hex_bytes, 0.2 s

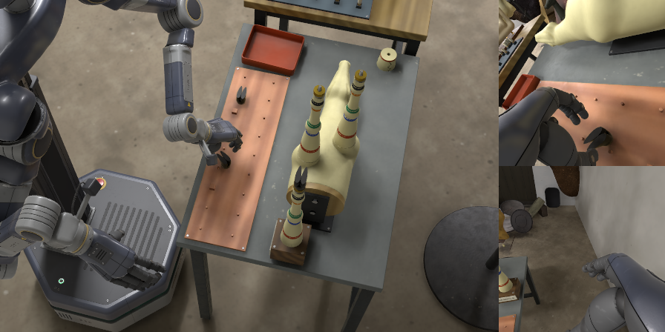R -204 1405 555, 34 87 36, 72 0 -70, 96, tips 15 -12 123, 21 106 124, 4 106 125, -13 107 122, -28 104 102. L -48 1780 1000, -1 100 1, -84 0 -54, 44, tips 15 -18 124, 24 -77 125, 6 -76 125, -10 -40 66, -22 -39 60. Base. Camera 1847, 1 88 47, 100 -1 0

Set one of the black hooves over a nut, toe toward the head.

8008008008008008000008008008008008008008008008008008008008008008008178038518017FF7F38AF800800800800800800800800800800800800800800800800800800
